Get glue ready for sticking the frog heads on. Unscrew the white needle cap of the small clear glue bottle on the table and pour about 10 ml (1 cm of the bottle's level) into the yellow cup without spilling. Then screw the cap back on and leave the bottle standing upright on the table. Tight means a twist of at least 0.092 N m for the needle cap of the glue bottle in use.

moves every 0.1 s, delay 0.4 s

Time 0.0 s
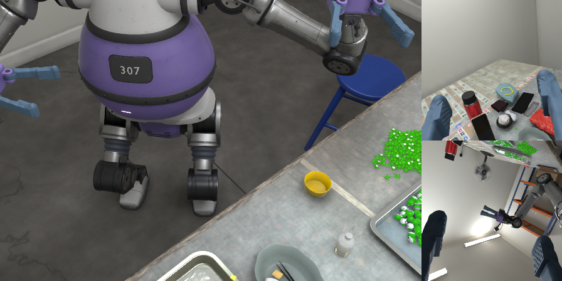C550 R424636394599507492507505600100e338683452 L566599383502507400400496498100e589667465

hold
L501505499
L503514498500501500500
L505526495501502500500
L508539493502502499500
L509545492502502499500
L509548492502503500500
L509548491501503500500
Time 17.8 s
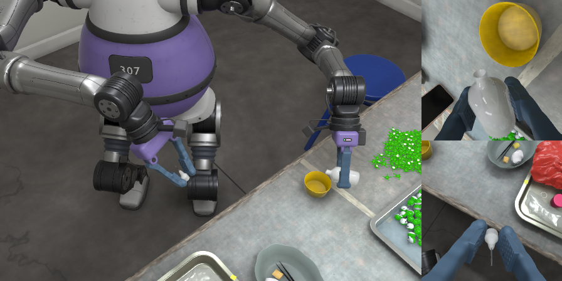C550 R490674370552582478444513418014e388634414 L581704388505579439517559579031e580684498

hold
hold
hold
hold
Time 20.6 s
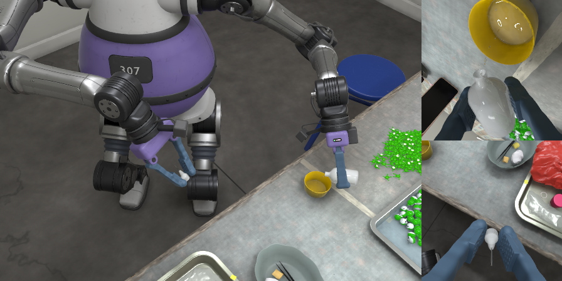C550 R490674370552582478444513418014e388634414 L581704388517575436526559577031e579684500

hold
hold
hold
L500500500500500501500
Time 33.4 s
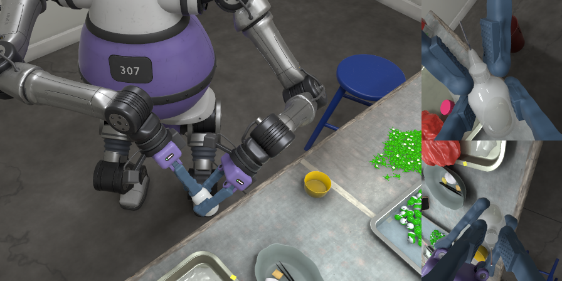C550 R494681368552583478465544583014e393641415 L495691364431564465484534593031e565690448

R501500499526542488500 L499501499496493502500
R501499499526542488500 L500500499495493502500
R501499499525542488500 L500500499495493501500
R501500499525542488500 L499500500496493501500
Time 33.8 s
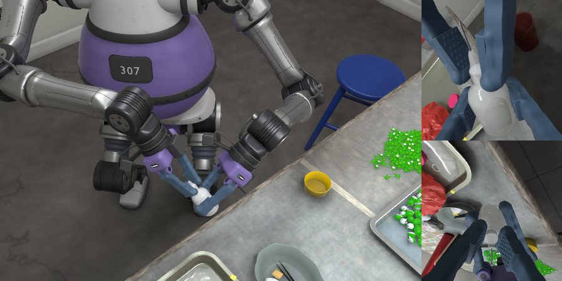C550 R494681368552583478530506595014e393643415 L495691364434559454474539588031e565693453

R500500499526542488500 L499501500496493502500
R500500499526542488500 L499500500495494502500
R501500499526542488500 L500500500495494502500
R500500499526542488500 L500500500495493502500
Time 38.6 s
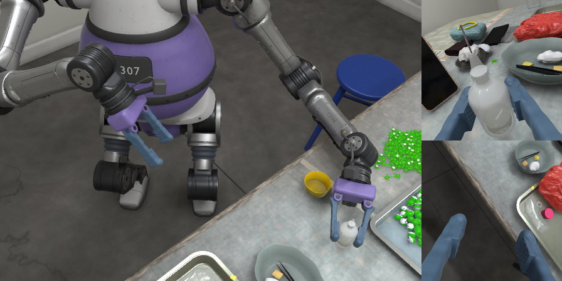C550 R477667381552583478481486403060e381656418 L574703349473524407404502528031e566699476

hold
hold
hold
L500500500500500500531
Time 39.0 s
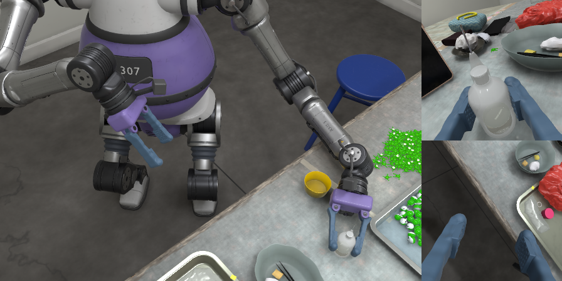C550 R477667381552583478481486403060e381657418 L575711348474524407404500527031e562702474

hold
hold
hold
hold
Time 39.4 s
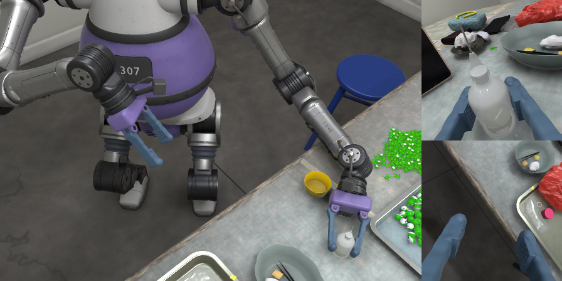C550 R477667381552583478481486403060e381656418 L575711348474524407404500527031e561702474

hold
L501499503500500500523
L503496508
L506490517501500499500
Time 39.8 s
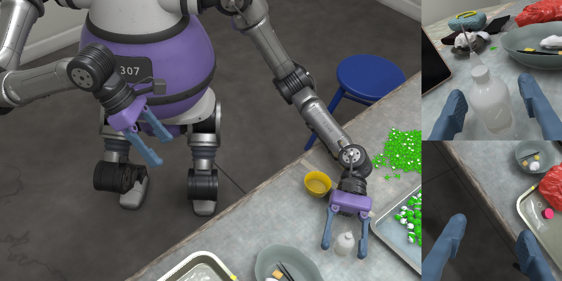C550 R477667381552583478481486403060e381656418 L575711348474524407404500527062e561702474

L508484527503500499500
L509478532506500498500
L509473532509501497500
L508471529511501497500e525475522
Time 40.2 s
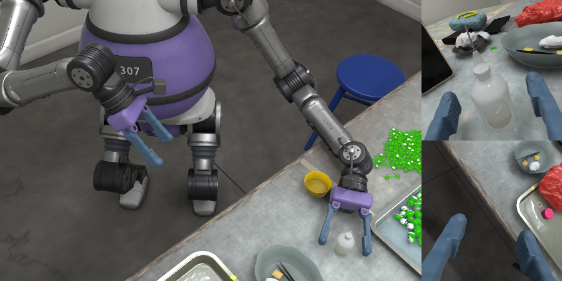C550 R477667381552583478481486403060e381656418 L576710350474524407404500527085e562702476

L507471526512500497500e524474516
L506475520511500497500e521476510
L504483512509500498500e515483503
L502490506505500499500
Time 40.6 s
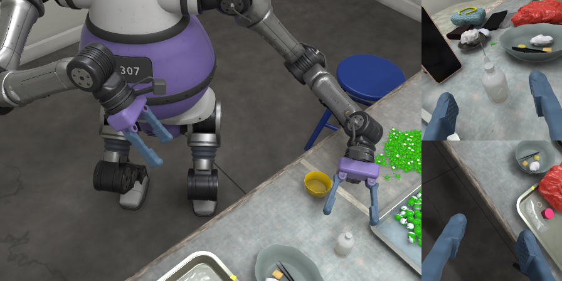C550 R477667381552583478481486403060e381657418 L579700364475535410404500527085e571695489

R500500500
hold
hold
hold
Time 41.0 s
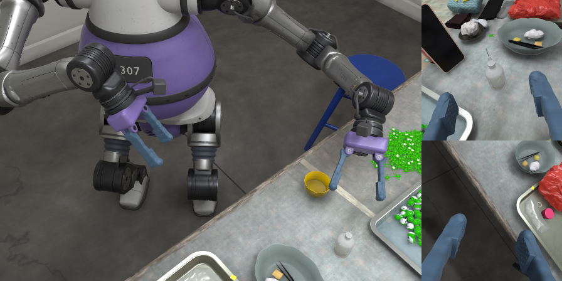C550 R477667381552583478481486403060e381656418 L582690372477549416404500527085e579686494

hold
hold
hold
hold
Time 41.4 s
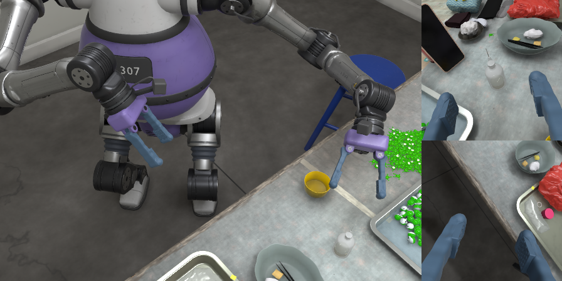C550 R477667381552583478481486403060e381656418 L581690372477550416404500527085e580685494

hold
hold
hold
hold
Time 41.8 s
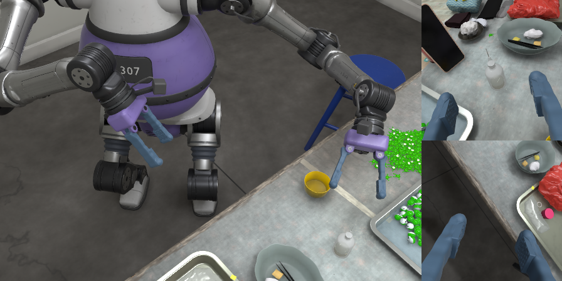C550 R477667381552583478481486403060e381656418 L581690372477550416404500527085e580685494

hold
hold
hold
hold
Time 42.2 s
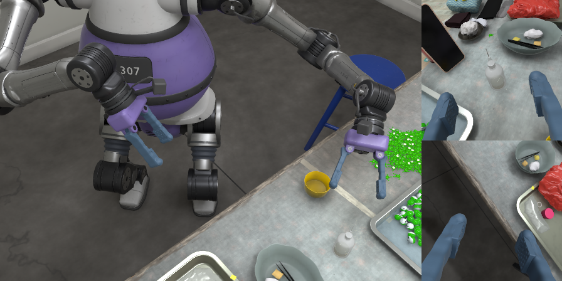C550 R477667381552583478481486403060e381656418 L581690372477550416404500527085e580685494

hold
hold
hold
hold
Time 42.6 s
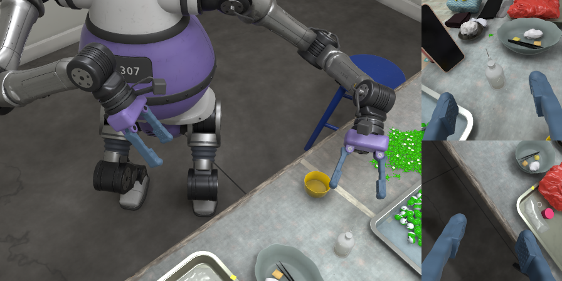C550 R477667381552583478481486403060e381656418 L581690372477550416404500527085e580685494

done
